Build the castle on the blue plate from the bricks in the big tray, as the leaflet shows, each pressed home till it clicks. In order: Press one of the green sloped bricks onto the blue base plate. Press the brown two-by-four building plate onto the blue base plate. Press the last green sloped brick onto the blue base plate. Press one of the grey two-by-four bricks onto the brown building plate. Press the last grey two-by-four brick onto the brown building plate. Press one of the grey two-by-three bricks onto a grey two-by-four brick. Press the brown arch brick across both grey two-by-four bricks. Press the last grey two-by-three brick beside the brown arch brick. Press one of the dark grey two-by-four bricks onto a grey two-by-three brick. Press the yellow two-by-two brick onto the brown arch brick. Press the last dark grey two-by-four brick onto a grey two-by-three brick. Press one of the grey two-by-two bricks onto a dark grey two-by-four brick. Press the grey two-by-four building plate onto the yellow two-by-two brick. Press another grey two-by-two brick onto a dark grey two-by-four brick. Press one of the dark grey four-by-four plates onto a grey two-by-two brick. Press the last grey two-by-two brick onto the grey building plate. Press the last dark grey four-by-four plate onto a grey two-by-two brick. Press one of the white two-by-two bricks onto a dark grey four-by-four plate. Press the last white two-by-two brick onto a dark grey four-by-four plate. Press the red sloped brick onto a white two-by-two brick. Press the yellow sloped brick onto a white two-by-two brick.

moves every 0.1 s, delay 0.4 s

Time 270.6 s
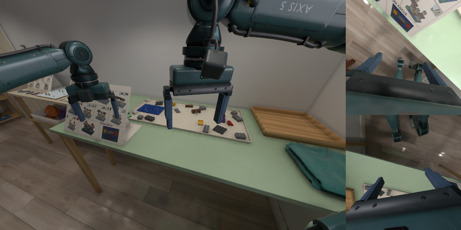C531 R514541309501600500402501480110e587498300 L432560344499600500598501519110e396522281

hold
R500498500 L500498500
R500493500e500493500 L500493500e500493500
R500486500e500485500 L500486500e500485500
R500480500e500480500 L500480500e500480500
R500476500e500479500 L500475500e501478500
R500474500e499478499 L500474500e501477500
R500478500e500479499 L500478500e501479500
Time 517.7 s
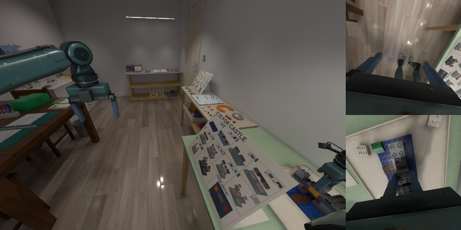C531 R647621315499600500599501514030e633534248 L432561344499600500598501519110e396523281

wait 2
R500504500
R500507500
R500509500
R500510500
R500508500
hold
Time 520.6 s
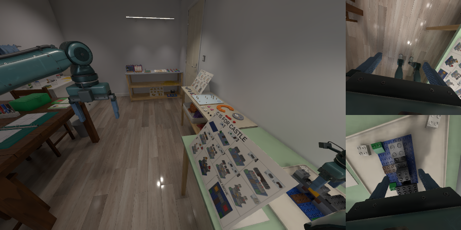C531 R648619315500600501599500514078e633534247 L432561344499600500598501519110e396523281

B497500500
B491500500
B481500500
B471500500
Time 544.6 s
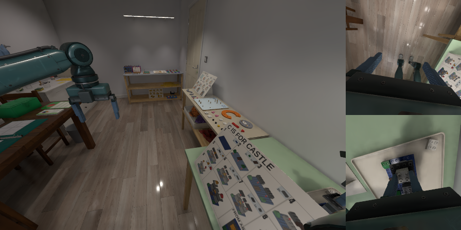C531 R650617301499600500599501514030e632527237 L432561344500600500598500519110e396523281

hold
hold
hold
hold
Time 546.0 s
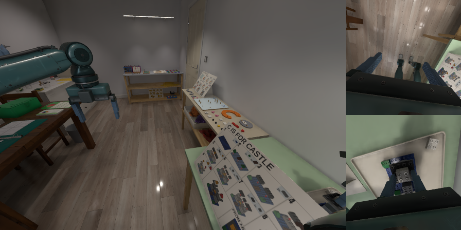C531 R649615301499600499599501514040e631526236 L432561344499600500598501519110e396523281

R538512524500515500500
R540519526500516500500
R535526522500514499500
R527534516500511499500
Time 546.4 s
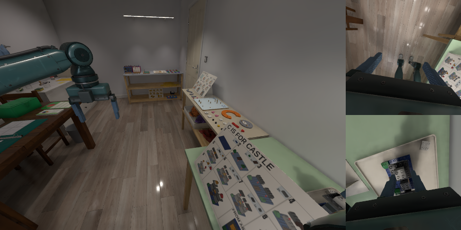C531 R654610304500600500600500508040e631526238 L432561344499600500598501519110e396523281

R518535510500508499500
R509530505500505499500
R503523502500503499500
R501515501
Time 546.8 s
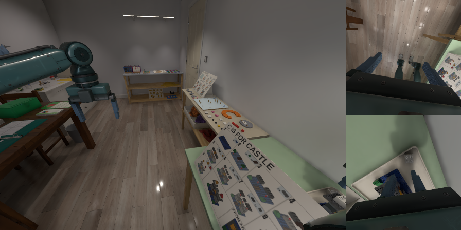C531 R670617314499600500599501485040e633538253 L432561344499600500598501519110e396523281

R500509500
hold
R500501500
hold
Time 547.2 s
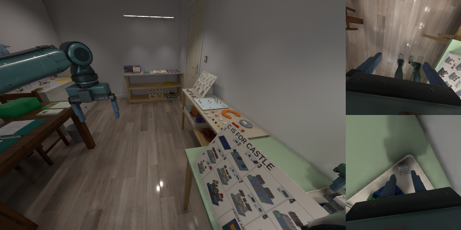C531 R674632317499600499597501476040e632547264 L432561344499600500598501519110e396523281

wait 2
R501507500500499500506
R502513499501499499500
R501512500
R501507500
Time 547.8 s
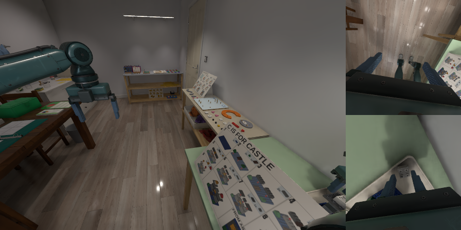C531 R675633317500600500597500476040e632547264 L432561344499600500598501519110e396523281

R500504500
R500503500
R500502500
hold
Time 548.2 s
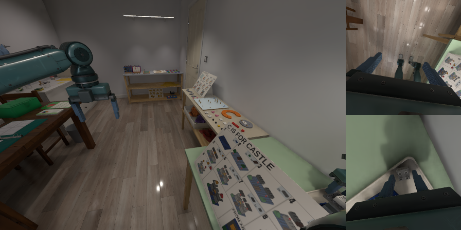C531 R675637317500600500597500477046e631549265 L432561344499600500598501519110e396523281

hold
R500500500500500500460
R500500500500500500460
R500500500500500500460
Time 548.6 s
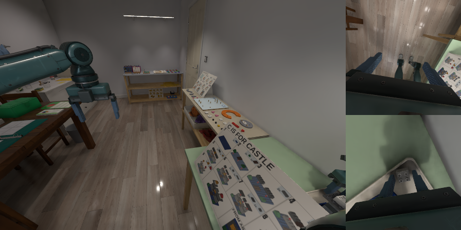C531 R675639317500600501597500477046e631550266 L432561344499600500598501519110e396523281

hold
R500499500
R500493500
R500485499500499500500
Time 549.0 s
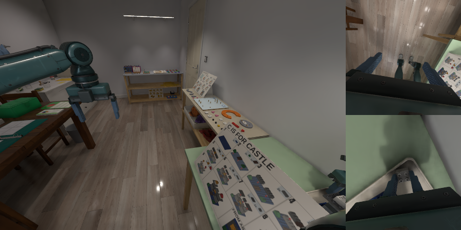C531 R675639317500600501597500477031e631550266 L432561344499600500598501519110e396523281

R498475496500498500500
R496466492500497500500
R491464482500496501500
R487465472500494501500e502469460
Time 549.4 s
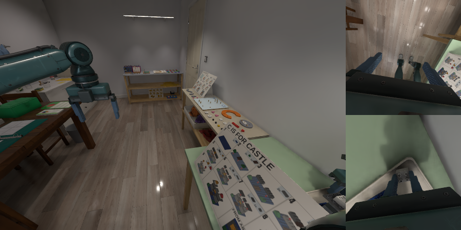C531 R675635317500600500597500478030e631548264 L432561344499600500598501519110e396523281

R484471465500492501500
R482477460499491501500
R481481457499491501500
R480484456500491501500
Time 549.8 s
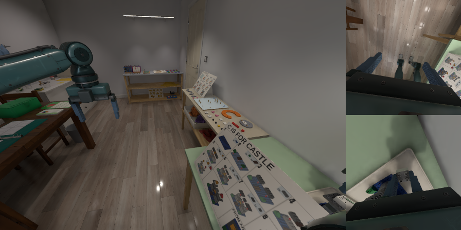C531 R672622311501600501599499483030e633539256 L432561344499600500598501519110e396523281

R480484456500491501500e485477458
R480486457499491501500e483481460
R481492459499491501500
R483499463500492501500
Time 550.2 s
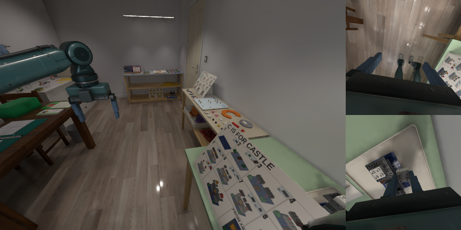C531 R665611293501600500600499497030e631525237 L432561344499600500598501519110e396523281

R488508474500494500500
R494515486
R498515495499499501500
R500511499
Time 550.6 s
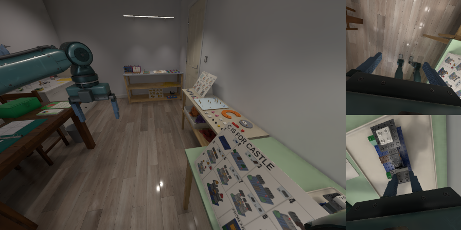C531 R656607275500600500599499510030e624516219 L432561344499600500598501519110e396523281

R501506500500500500500
R500502500
hold
hold
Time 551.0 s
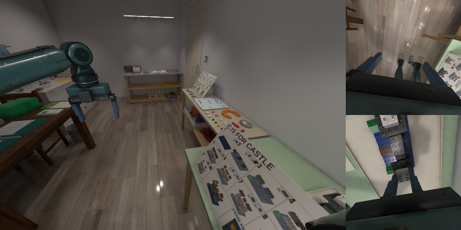C531 R654612269500600500599500514030e621515215 L432561344499600500598501519110e396523281

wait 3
R501503501
R501506501
R500506501501500500500
R500504500
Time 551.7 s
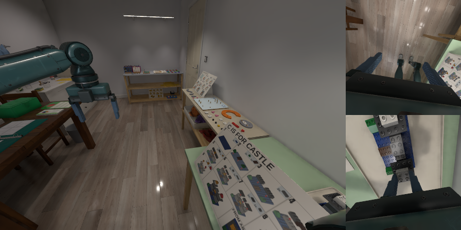C531 R654613269500600500599500514030e622516216 L432561344499600500598501519110e396523281

hold
hold
hold
hold
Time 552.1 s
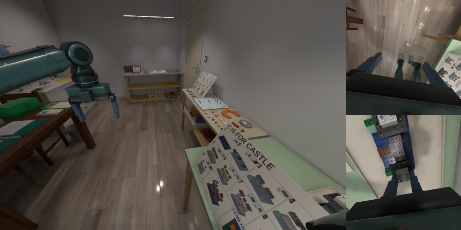C531 R654615269500600501599500514030e622517216 L432561344499600500598501519110e396523281

hold
R500504500
R500507500
R500509500
R500510500
R500509500
R500508500
R500505500
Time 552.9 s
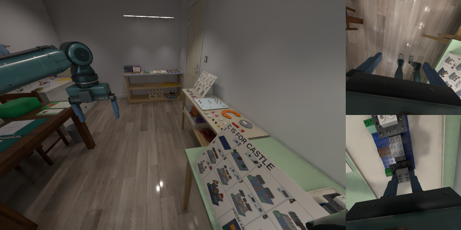C531 R654616269500600501599500514030e623517216 L432561344500600500598500519110e396523281

R500501500
hold
hold
hold
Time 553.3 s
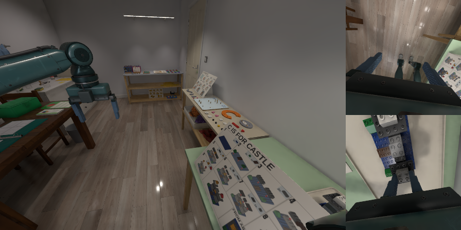C531 R655616269500600501599500514030e623517217 L432561344500600500598500519110e396523281

hold
R500501500500500500516
hold
hold
hold
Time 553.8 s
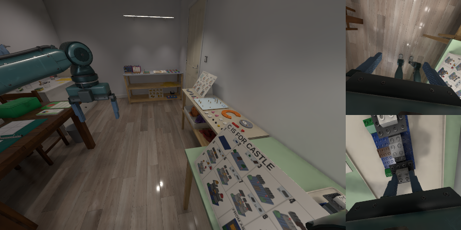C531 R654616269500600501599500514030e623517216 L432561344499600500598501519110e396523281

R500496500e499502497
R500491500
R500488500
R500489500
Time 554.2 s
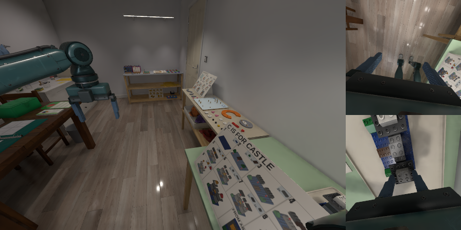C531 R654616269500600501599500514046e623517217 L432561344499600500598501519110e396523281

R500493500
hold
hold
hold
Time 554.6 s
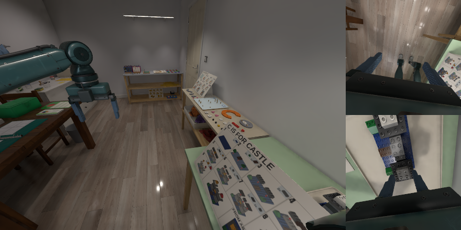C531 R654612269500600501599500514046e622516215 L432561344499600500598501519110e396523281

B498500500
B492500500
B484500500
B476500500
B468500501
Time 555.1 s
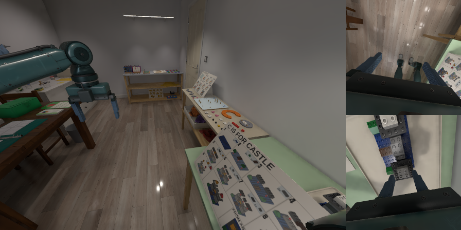C531 R654611269500600501599500514046e621515214 L432561344499600500598501519110e396523281

B461500501
B454500501
B448500501
B444500501
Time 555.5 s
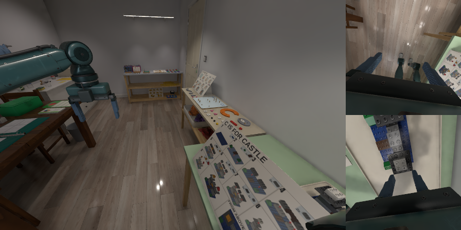C531 R654611269500600501599500514046e621515216 L432561344499600499598501519110e396523282

B439500501
B436500501
B434500501
B432500501
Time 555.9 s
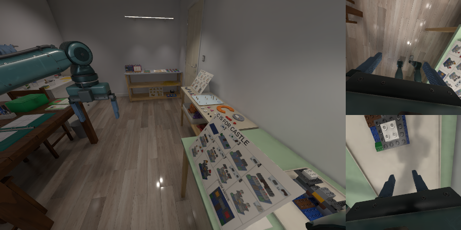C531 R654611269500600501599500514046e621515217 L432561344499600500598501519110e395523284

B431500501
B431500501
B433499501
B435499501
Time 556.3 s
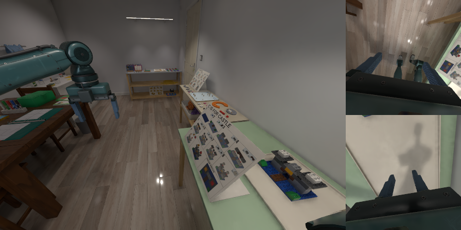C531 R654611269500600501599500514046e620515218 L432561344499600500598501519110e395523285

B440500501
B443500500
B449500500
B454500501
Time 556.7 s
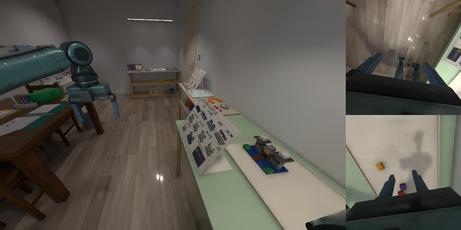C531 R654611269500600501599500514046e620515218 L432561344499600500598501519110e395523285

B461500501
B467500501
B475500500
B483500500
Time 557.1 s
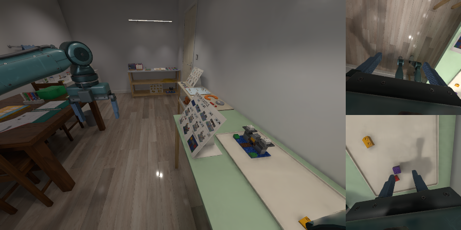C531 R654611269500600501599500514046e621515217 L432560345499600500598501519110e395523284

B492500500
hold
hold
hold
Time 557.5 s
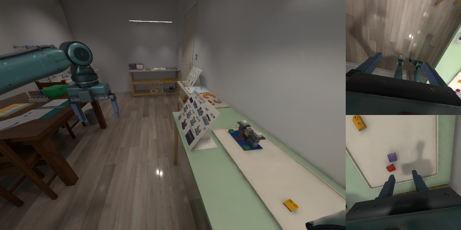C531 R654611269500600501599500514046e621515216 L432560345499600500598501519110e396523282

hold
hold
hold
R500498500
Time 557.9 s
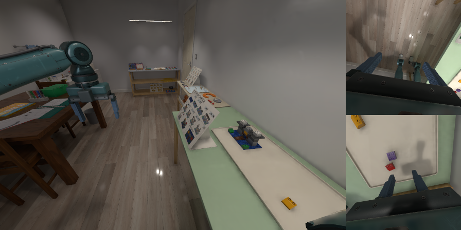C531 R654611269500600501599500514046e621515214 L432561344499600500598501519110e396523281

R498497499499499500500
R493500498499497500500
R487506497499495500500
R482518495500493500500
R478529495500491500500
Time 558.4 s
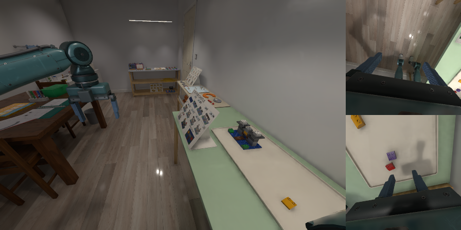C531 R654611269500600501599500514046e621515214 L432561344499600500598501519110e396523281

R478533495500491500500
R481532496500492500500
R487526497500495500500e507510507
R493520498500497500500
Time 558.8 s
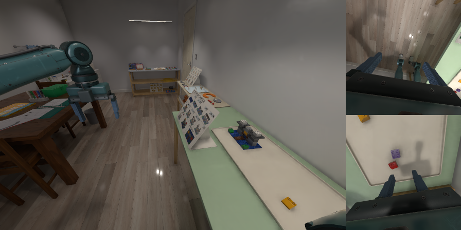C531 R649614268500600500598500522046e621514214 L432561344499600500598501519110e396523281

R497515499
R499511500
hold
R500501501
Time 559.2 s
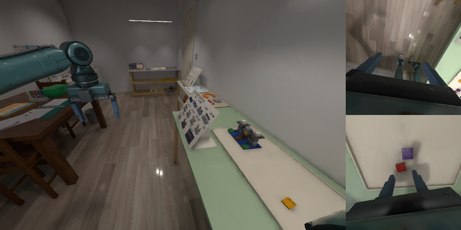C531 R641628266500600500594500533046e624518218 L432561344499600500598501519110e396523281

hold
hold
hold
R499504503
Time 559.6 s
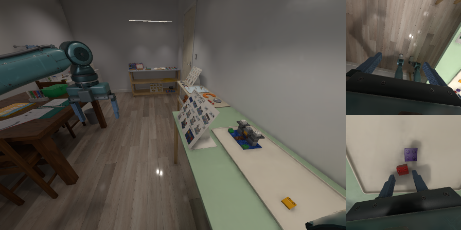C531 R640633266500600500594500534046e625520220 L432561344499600500598501519110e396523281

R498508505
R499511504
R500512501
R500511499
R499509500
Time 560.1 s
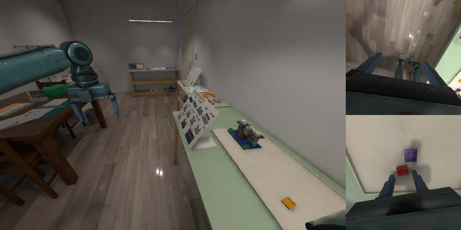C531 R640633266500600500594500534046e626520221 L432561344499600500598501519110e396523281

R500506500
hold
R500501500
hold
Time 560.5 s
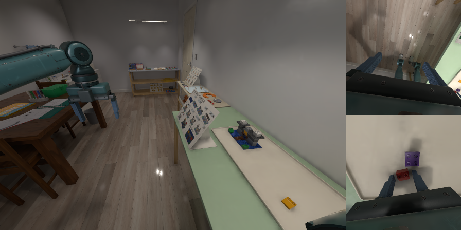C531 R639638267500600500594500534046e628523224 L432561344499600500598501519110e396523281

hold
hold
R500500500500499500460
R500500500500500500460
R500500500500500500460
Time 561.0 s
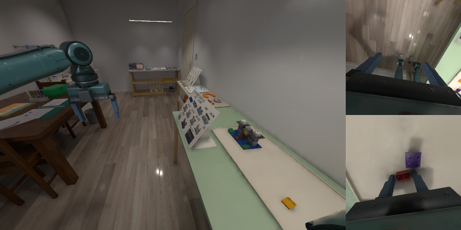C531 R639640267500600500594500534046e628524225 L432561344499600500598501519110e396523281

R500500500500500500467
hold
hold
R500497500
R500491500
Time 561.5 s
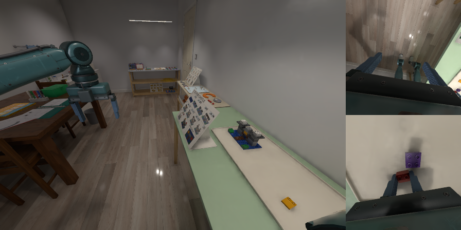C531 R639640267500600500594500534031e628524225 L432561344499600500598501519110e396523281

R500483500
R500475500e491490483
R499477500
R500489500
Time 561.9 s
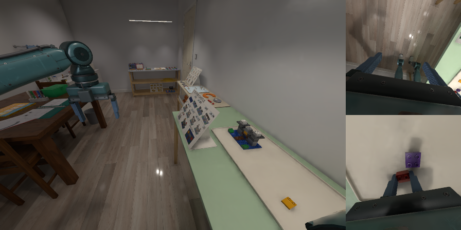C531 R639639267500600500594500534031e628523225 L432561344499600500598501519110e396523281

hold
hold
hold
B501500500
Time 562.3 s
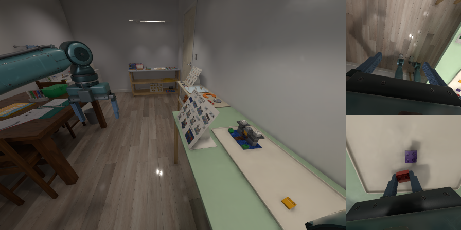C531 R639630267500600500594500534031e625519219 L432561344499600500598501519110e396523281

B509500500
B523501500
B538501500
B549502500
B553502500
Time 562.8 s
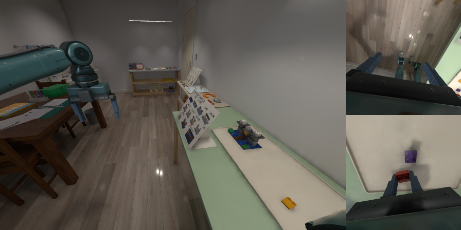C531 R639630267500600500594500534031e625519219 L432560344499600500598501519110e396523281

B552502500
B545501501
B533501501
B518501500
